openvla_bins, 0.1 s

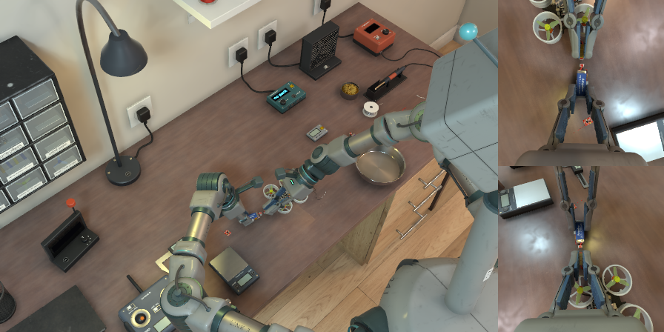R 59 119 1590, -68 63 38, -39 -74 55, 6. L -12 143 1571, 36 43 83, 38 74 -55, 16. Base. Camera 1371, 1 -60 -80

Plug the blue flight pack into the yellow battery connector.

128 128 128 128 128 128 8 129 128 128 128 128 128 34 128 128 128
